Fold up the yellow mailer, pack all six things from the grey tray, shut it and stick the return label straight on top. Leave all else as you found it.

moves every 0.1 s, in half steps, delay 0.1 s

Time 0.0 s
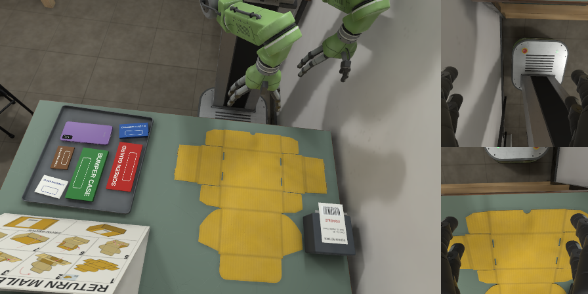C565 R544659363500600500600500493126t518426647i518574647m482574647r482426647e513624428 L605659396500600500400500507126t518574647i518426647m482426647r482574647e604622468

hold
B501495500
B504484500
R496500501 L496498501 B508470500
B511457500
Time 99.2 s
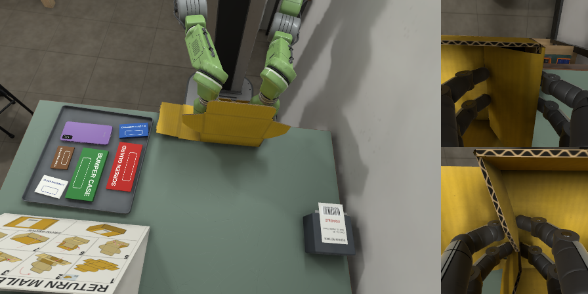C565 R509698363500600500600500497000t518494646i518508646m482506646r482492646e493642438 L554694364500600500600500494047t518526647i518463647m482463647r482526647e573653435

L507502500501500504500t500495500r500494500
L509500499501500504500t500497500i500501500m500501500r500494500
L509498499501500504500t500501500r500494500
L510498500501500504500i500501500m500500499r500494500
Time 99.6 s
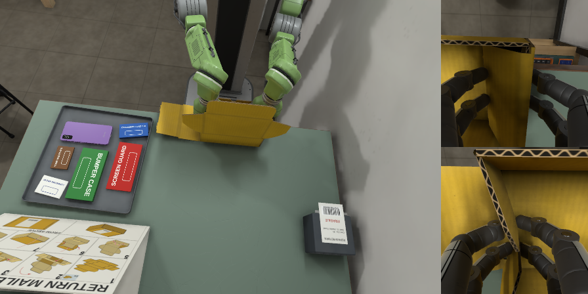C565 R509698363500600500600500497000t518494646i518508646m482506646r482492646e493642438 L556694364496600501600504494044t518522647i518462647m482461647r482519647e575654435

L507496500501500504500i500500499r500494499
L507498500499500506500r500494499
L509498499t500498499i500502499m500502500r500497499
L509498499501500504500t500485495i500522496m500522496r500481491
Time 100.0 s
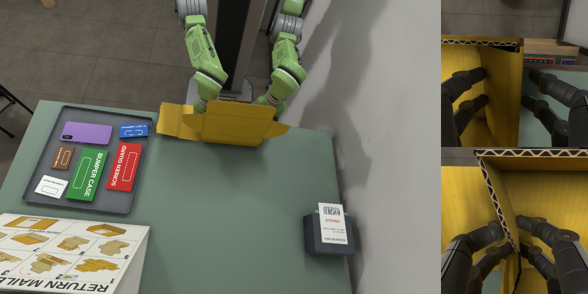C565 R509698363500600500600500497000t518494646i518508646m482506646r482492646e493642438 L557693364493600500600507494048t518523647i518459647m482460646r482515647e576654436

L506498501501500504500t500489497i500518498m500518498r500486494
L503498501501500504500t500495499i500511499m500511499r500491497
Lt500500501i500504499m500504499r500492497
Lt500499500i500505499m500505499r500491497
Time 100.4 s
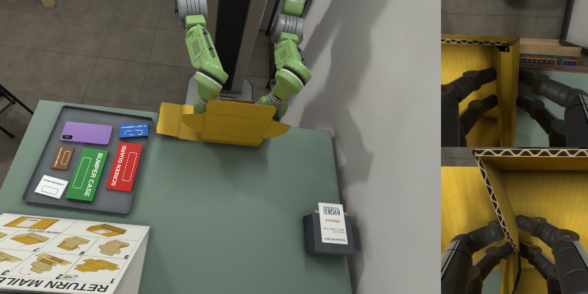C565 R509698363500600500600500497000t518494646i518508646m482506646r482492646e493642438 L558693364490599501599510494024t518512644i518472645m482472646r482509645e577654436

L500498500t500493499i500511498m500511498r500485495
Lt500493498i500512497m500512497r500484494
Lt500494498i500513497m500513497r500483493
Lt500494497i500513496m500513496r500482491
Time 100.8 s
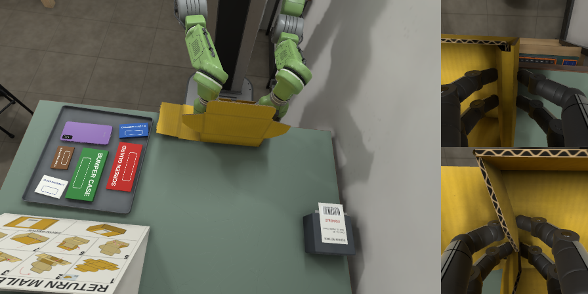C565 R509698363500600500600500497000t518494646i518508646m482506646r482492646e493642438 L558693364490599501599510494018t518509644i518475645m482474645r482508646e577654436

Li500514496m500514496r500480490
Lt500493496i500515495m500515495r500479489
L498498501499500503500t500492497i500516495m500517495r500478489
L498496501501500504500t500492496i500518494m500518494r500477487
L500496500502500506500t500491496i500519494m500519494r500476487
L500494500500502507500t500490495i500520493m500520493r500475486
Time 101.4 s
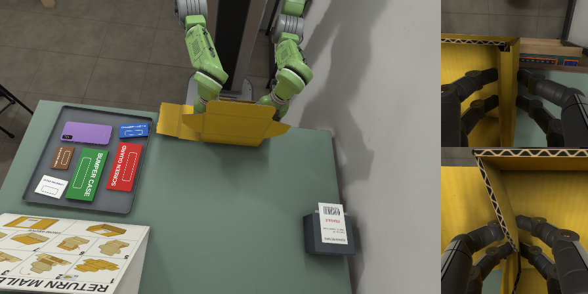C565 R509698363500600500600500497000t518494646i518508646m482506646r482492646e493642438 L558693364488599501599512495017t518508644i518475645m482475645r482507646e577654436

L500496500500502507500i500521493m500521493r500474485
Lt500489494i500521492m500521492r500473484
L497498499i500520492m500520492r500473483
Lt500489494r500473483
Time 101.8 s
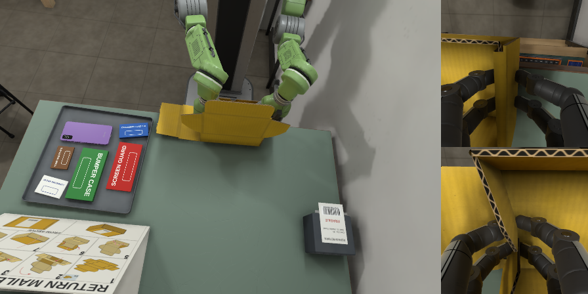C565 R509698363500600500600500497000t518494646i518508646m482506646r482491646e493642438 L559692364484599501599516494009t518506643i518481644m482480644r482505645e578655436

Lr500474483
Lt500490494i500516493m500516493r500473482
Lt500489494i500517493m500517493r500472481
Rt500505498i500492497m500493497r500508497 Lt500495497i500509497m500509497r500485492
Rt500501500i500499500m500499500r500501500 Lt500501500i500501500m500501500r500500501
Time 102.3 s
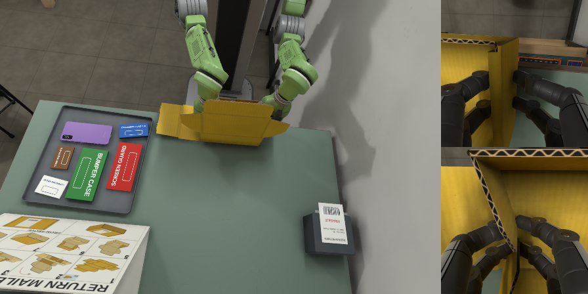C565 R509698363500600500600500497000t518494646i518508646m482506646r482491646e493642438 L559692364484599501599516494004t518504641i518483643m482483643r482503644e578654436

Rt500499500i500501500m500501500r500499500 Li500499500m500499500r500501500
Rt500498500i500502500m500502500r500498500 Lt500501500i500498500m500498500r500501500
Rt500497500i500503500m500503500r500498500 Lt500501500i500498500m500498500r500500499
Rt500496501i500503501m500504501r500497501 Lt500501499i500497500m500497500r500500499
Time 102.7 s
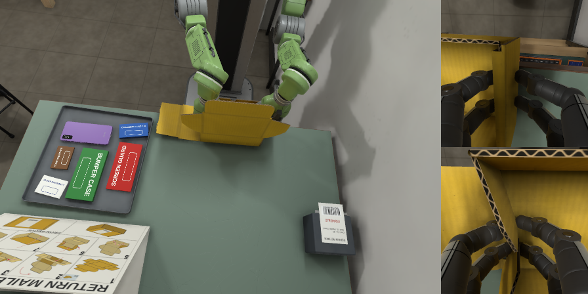C565 R509698363500600500600500497000t518493646i518509645m482507646r482490646e493642438 L559692364484599501599516494009t518507643i518482644m482482644r482507645e578654436

Rt500488501i500511501m500511501r500490501 Lt500510501i500494501m500494501r500509499
Rt500480501i500519501m500519501r500482501 Lt500514503i500494502m500494502r500515500
Rt500472501i500527501m500528501r500473501 Lt500513503i500496502m500496502r500515501
Rt500467501i500533501m500533500r500467501 Lt500506503i500499502m500499502r500508502
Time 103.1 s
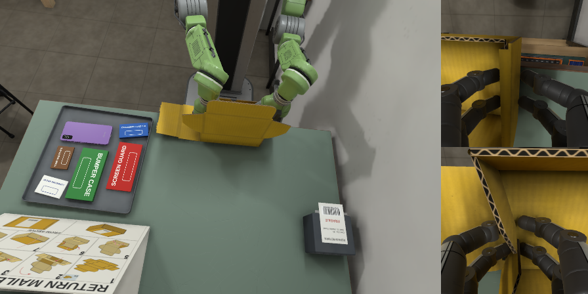C565 R509699363500600500600500497019t518483644i518517644m482516645r482483645e493643438 L558692364484599501598516494027t518519645i518476645m482476645r482518645e578654435

Rt500472500i500531499m500531499r500468499 Li500501501m500501501r500502501
Rt501480500i500525499m500524499r500477500 Li500502501m500502501
Rt500495500i500509501m500507500r500491501
Rt500505501i500496502m500496502r500503502
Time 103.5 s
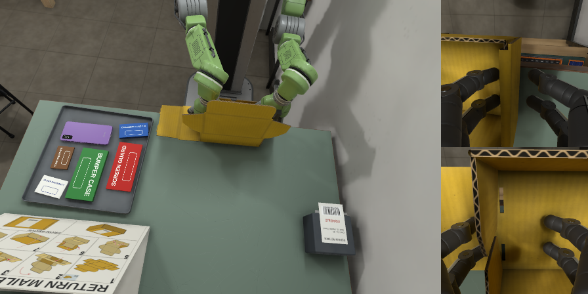C565 R509699363500600499600500497080t519451645i518547644m482549644r482458644e493643438 L558692364484599501598516494031t518523647i518476647m482476647r482523646e578654435

Rt500512501i500493502m500491502r500505502 L497504499500500493500
Rt500507501i500493502m500493502 L494516499499500484500
Rt500505501 L492524498498500479500
Rt500505501m500494501 L490526500498500479500
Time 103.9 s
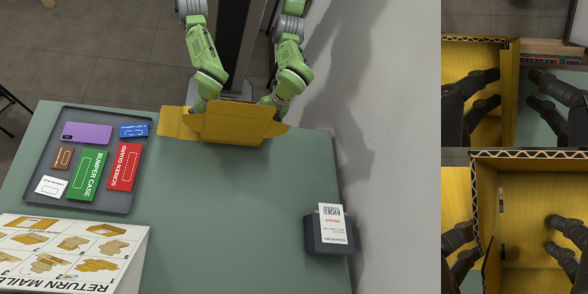C565 R509698363500600499600500497072t518458646i518546646m482546646r482458645e493643438 L558693364489599501599511494030t518523647i518477647m482477647r482523646e577654435

Ri500499500r500501501 L493524497497500485500
Rt500505500m500495500 L497526499
R499510506 L498522501
R499494506 L501518502502498499500
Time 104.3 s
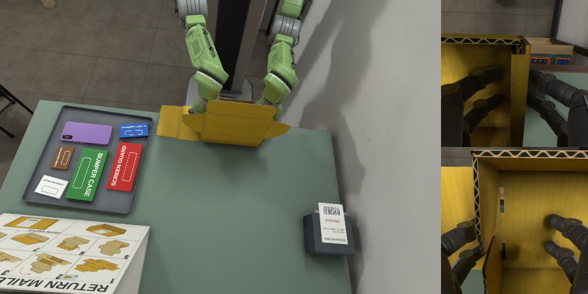C565 R509698363500600499600500497070t519459647i518546646m482546646r482459646e493642438 L557698363499600499600501493029t518523647i518478646m482478646r482523646e575656435

R497472502m500495500
R493446497500502500500m500495500 Li500497502
R489424498m500495500 Li500496502m500497502
R487408499500502500500t500511498i500482499m500484498r500517498 Li500495502m500496502
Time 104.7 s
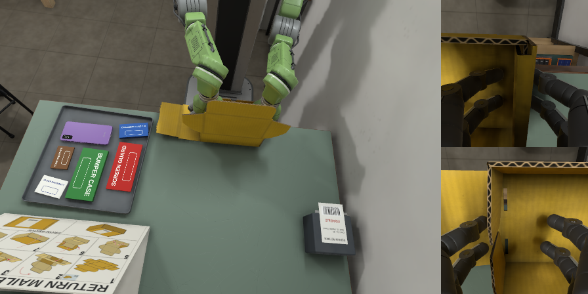C565 R508690363500600500600500496066t518464646i518546646m482539646r482459647e492638438 L557698363499600500600501494027t518523647i518480645m482479645r482523646e575656435

R481416504500494500500t500501500i500497501m500498500r500502500
R467446513498478501500i500495500r500502500 Li500495503m500495503
R459474518496466501500i500499501m500505501 Li500494503
R457488522493460500500 L504516502
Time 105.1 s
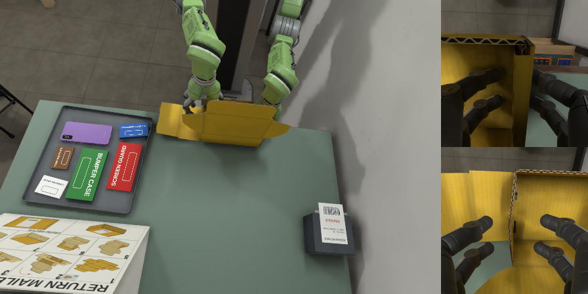C565 R504676364500600498600500503056t518466646i518538647m482533646r482464646e491633439 L557698363499600500600501494028t518523647i518479645m482479645r482523646e575656435

R457494522493458500500t500499500i500499500m500501500 Li500494503
R457496522494458502500 Li500494503m500495502
R456500520493458505500 Li500493503
R453506523495458506500 Lm500494502
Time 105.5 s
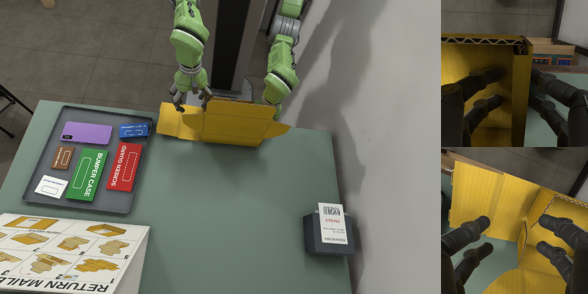C565 R493674370502600492593501536056t518464646i518536647m482536646r482464646e486638447 L557698363499600500600501494028t518523647i518479646m482478646r482523646e575656435

R450514522496460508500
R445522523496462512500 Li500493503
R442530525496462515500e491550530 Li500492503e499504503
R440536526495462518500 Lm500494502
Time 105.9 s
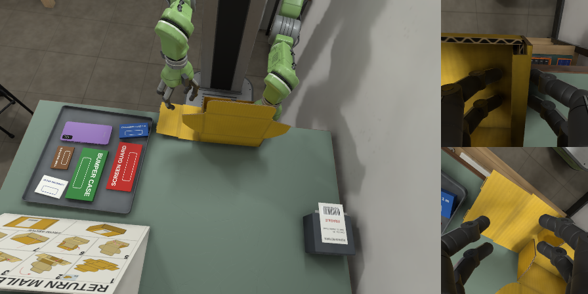C565 R483677374499599488580508559056t518464646i518536647m482536646r482464646e484643452 L557698363499600500600501494029t518523647i518478646m482478646r482523646e575656435

R439540524496462519500 Lm500494503
R438538526496462519500
R446540524493466522500 Li500492503
R463542523486470526500
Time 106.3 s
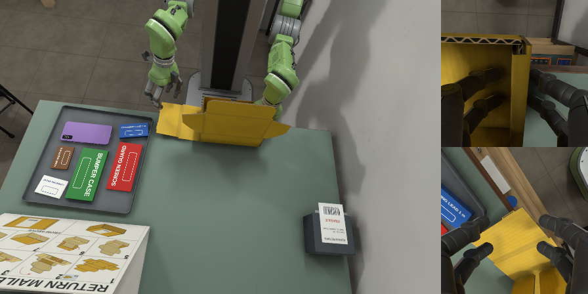C565 R470685379490598483559519579056t518464646i518536647m482536646r482464646e483654459 L557698363499600500600501494029t518523647i518478646m482477646r482523646e575656435

R481542518480476528500 Li500491503m500494502
R493544512475482527500
R498542501473488521500 Lm500493502
R500538486475490512500
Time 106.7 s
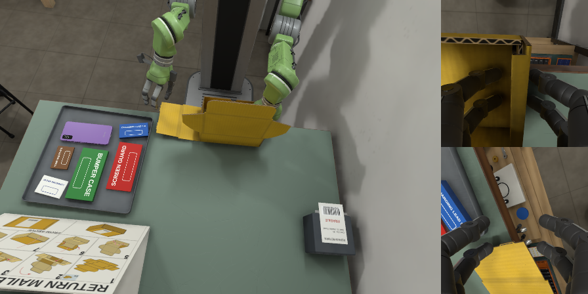C565 R464695383476590465537542583056t518464646i518536647m482536646r482464646e484666478 L557698363499600499600501494029t518523647i518478646m482477647r482523646e575656435

R499524470481494504500 Li500491503
R499510460486498500500
R500500464
R499498481496500501500
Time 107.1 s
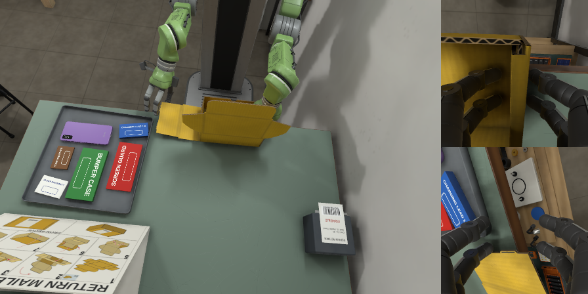C565 R463698376474584453532554578056t518464646i518536647m482536646r482464646e485668478 L557698363499600499600501494029t518523647i518478646m482477647r482523646e575656435

Li500490503
hold
hold
R502470496502498492500
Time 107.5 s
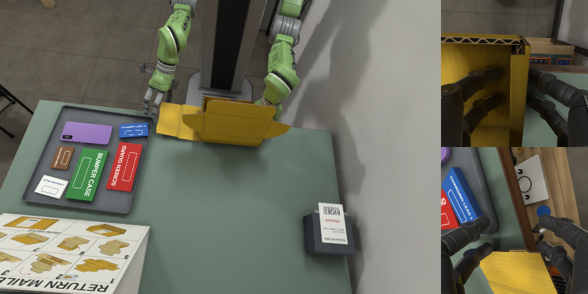C565 R463698375474584452532555577056t518464646i518536647m482536646r482464646e485668479 L557698363499600499600501494029t518523647i518477646m482477647r482523646e575656435

R504440495503496486500
R507430493504498478500
R512436492505500472500
R519442492509502467500 Li500490503
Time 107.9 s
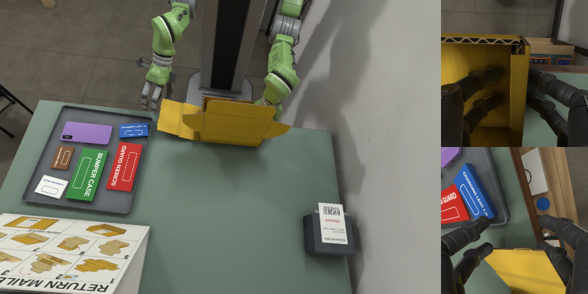C565 R465688375483586453536550579056t518464646i518536647m482536646r482464646e484666474 L557698363499600499600501494029t518523647i518477646m482477647r482523646e575656435

R524452493511504466500
R524462493512506465500
R523472494513510462500
R523480494515514461500
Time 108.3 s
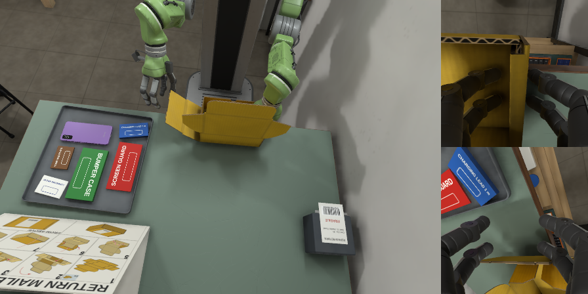C565 R470678374503591459548535580056t518464646i518536647m482537646r482464646e482659465 L557698363499600499600501494030t518523647i518477646m482477647r482523646e575656435

R523486494516516463500 Li500490503
R523490494518518466500
R525492495520520469500m500499500
R525496495521524471500
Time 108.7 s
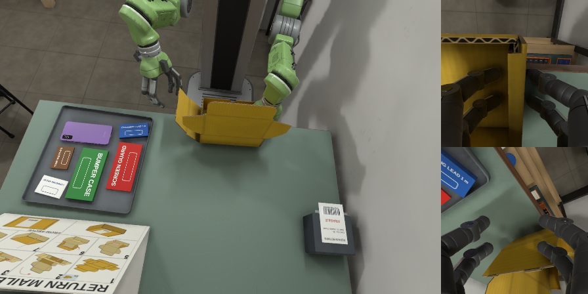C565 R476675373525592469565507575056t518464646i518536647m482536646r482464646e479650458 L557698363499600499600501494030t518523647i518476647m482477647r482523646e575656435

R525498495521526474500
R525498495522526475500
R525498495524528479500
R525500495526530482500 Li500492503
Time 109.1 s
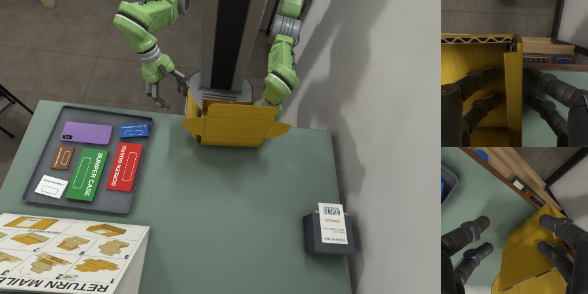C565 R481674373536590477576486563056t518464646i518536647m482536646r482464646e478646455 L557698363499600499600501494031t518523647i518476647m482476647r482523646e575656435

R525500495526530485500 Lm500495502
R524500496527530489500
R524500496527530489500
R524502496527530489500 Li500493503
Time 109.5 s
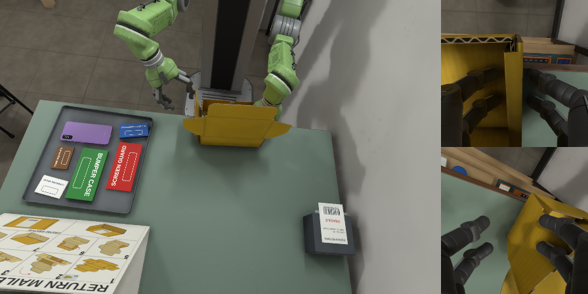C565 R486674372542590486585466540056t518464646i518536647m482535646r482464646e478640452 L557698363499600499600501494031t518523647i518476647m482476647r482523646e575656435

R524504496527530489500
R527506494528530488500m500500501
R530512491526528485500m500501501
R536520485519522478500
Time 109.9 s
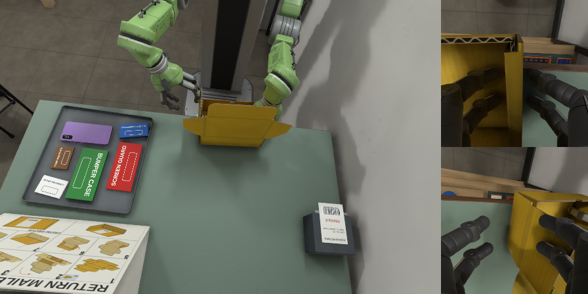C565 R492675371548588496588452508056t518464646i518536647m482535647r482464646e478635447 L557698363499600499600501494031t518523647i518476647m482477647r482523646e575656435

R541528482511516473500m500501500
R547532480504510471500 Li500494502m500495501
R551532482500504476500
R544526487499500498500m500502500
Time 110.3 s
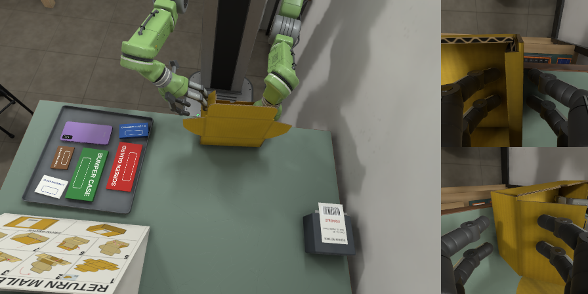C565 R500680368562579497578438496054t518464646i518534646m482535647r482464646e478638445 L557698363499600499600501494031t518523647i518476647m482477647r482523646e575656435

R534522494501500526500i500502501
R527516496503502539500m500502500
R519514499502500542500 Li500494503
R514516500503500544500 Lm500495502
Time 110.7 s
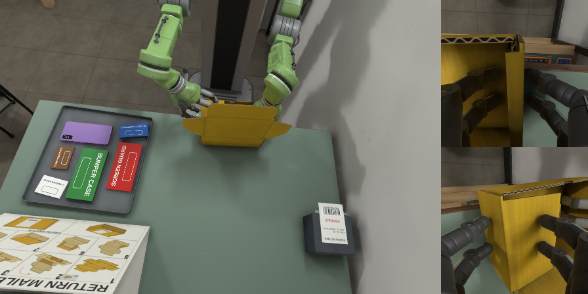C565 R507685366553585497585447495056t518464646i518537647m482537647r482464646e481639444 L557698363499600499600501494031t518523647i518476646m482477646r482523646e575656435

R512520499503500544500i500499500
R512522499502500545500
R509522499502500542500m500499500
R507522500503500539500 Li500495503
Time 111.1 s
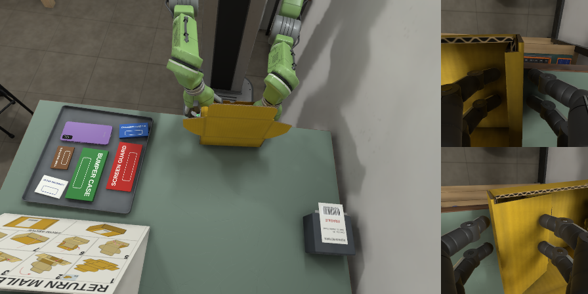C565 R509689366524597499597476494056t518464646i518536647m482537647r482464646e488639442 L557698363499600500600501495031t518523647i518476647m482477647r482523646e575656435

R507520500502500535500 Lm500496502
R506514501500500522500m500499500
R501506502
Rm500499500
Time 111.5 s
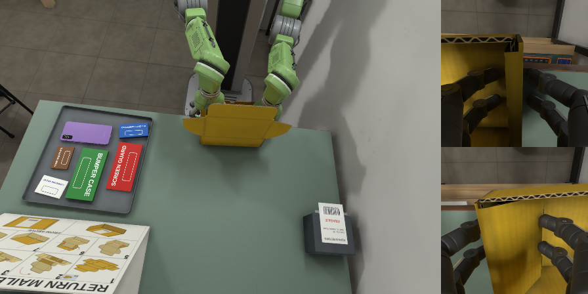C565 R510693366500600500600500494056t518464646i518536647m482537646r482464646e493639440 L557698363498600500600502494031t518523647i518476647m482477647r482523646e575656435

Li500496502m500496501
R499502498t500503500r500502500
R497502492500498500500t500505500m500500501r500505500
R495502486500496500500m500500501
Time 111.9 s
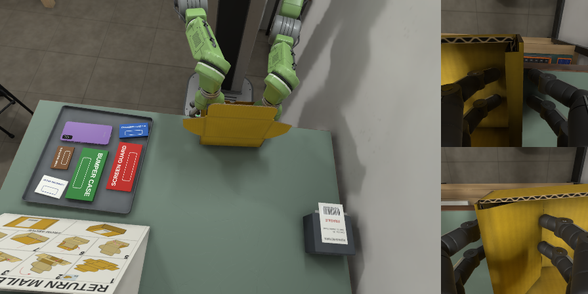C565 R510693366500600500600500494055t518465646i518536647m482537646r482465646e493639440 L557698363498600500600501494030t518523647i518476647m482477647r482523646e575656435

R495504489500496500500t500505500m500499500r500505500
R495506496t500505500m500499499r500505500
R493504500t500505500r500505500 Li500496502
R493504500t500499500r500505500
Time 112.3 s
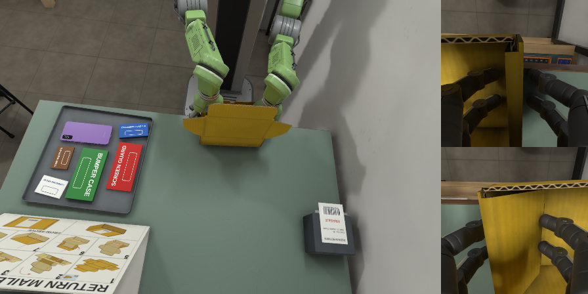C565 R509693364500600500600500497050t518471647i518537647m482538647r482471646e493639439 L557698363498600500600502494030t518523647i518476647m482477647r482523646e575656435

R493504500i500499500r500505500 Li500497502
R493504500501500497500i500499500m500499500r500504500
R491502501501500494500m500499500r500504500
R491500501499500496500i500499500m500499500r500504500
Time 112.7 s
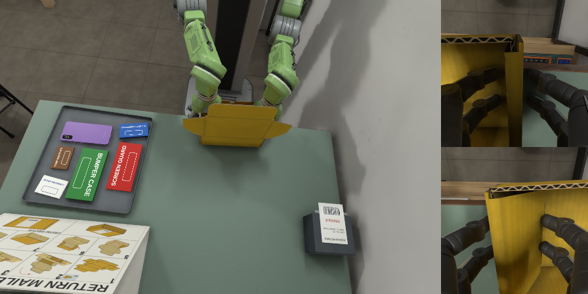C565 R507694364501600500600499497052t518470647i518538647m482538646r482476646e492640439 L557698363498600500600502495031t518523647i518476647m482477647r482523646e575656435

R491498501499500496500i500500499m500499500r500504500
R491498501499500496500m500499500r500504500
R493498500499500496500m500499500r500504500
R492496498499500496500i500499500m500499500r500504500
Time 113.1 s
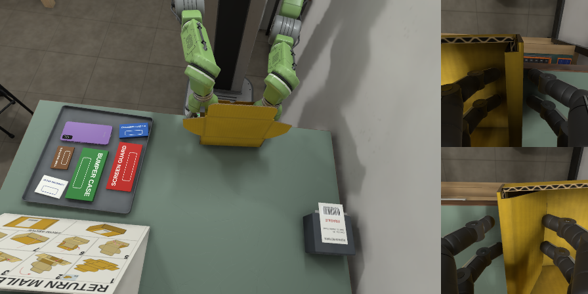C565 R506694364505600500600495497054t518470647i518540646m482540647r482481646e491640440 L557698363498600500600502495030t518523647i518476647m482477647r482523646e575656435

R490496500499500496500i500499500m500499500r500504500 Li500498502
R491498501499500496500i500499500m500499500r500504500
R494500502501500494500i500499500m500499500r500504500
R496498501i500499500m500499500r500504500 Lm500496501
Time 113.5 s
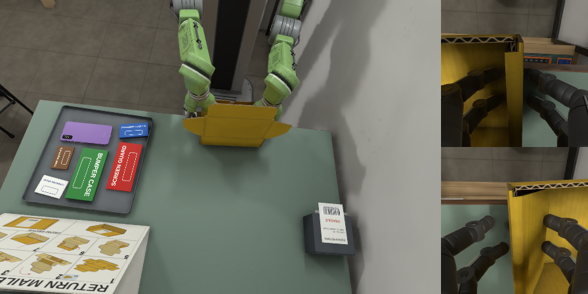C565 R504693364509600499600491497055t518470647i518541646m482542647r482485646e489640440 L557698363498600500600502495030t518523647i518476647m482477647r482523646e575656435

Ri500499500m500500499r500505500
Ri500499500m500500499r500505500
Ri500499500m500499500r500505500 Li500498502
Rt500506499i500490500m500490500r500508497 Lm500496501
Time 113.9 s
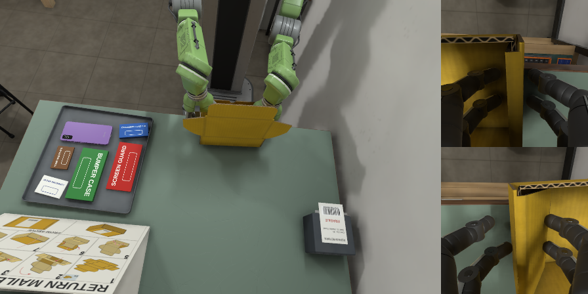C565 R504693364510599500599490497056t518470647i518542647m482543646r482490647e489640440 L557698363498600500600501495030t518523647i518477647m482477647r482523646e575656435

Rt500520494i500470494m500469495r500525486
Rt500531487i500453483m500453484r500538471
R503500501499500498500t500527487i500456481m500456481r500540467
R503498501t500513493i500466484m500465484r500539468
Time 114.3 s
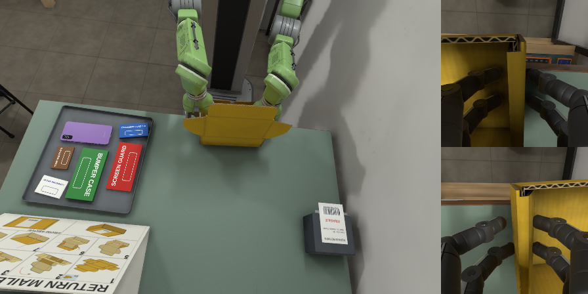C565 R504693364510599500599490496014t518493639i518523643m482524644r482495645e489640440 L557698363499600500600501495030t518523647i518477646m482478646r482523646e575656435

Rt500507496i500475489m500474489
R506496501501498502500t500505498i500479492m500479492r500536472
R507496500501496512500m500478491
R509498499501496519500t500506497i500479490 Li500496503m500495502
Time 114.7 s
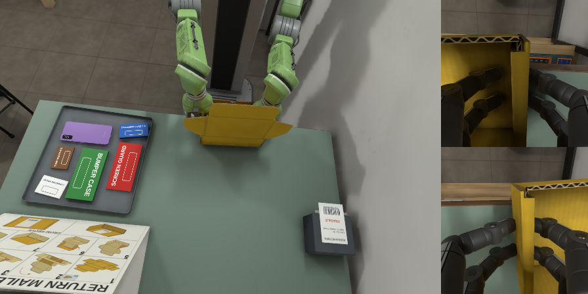C565 R503693364509600500600491496004t518496638i518516642m482517642r482498643e489640440 L557698363499600500600501495028t518523647i518478646m482478646r482523646e575656435

R507500500500496514500r500536471 Li500495503
R506500501t500507496i500479490r500536470 Lm500494502
R506502501r500537470
R504502499m500479491 Li500495503
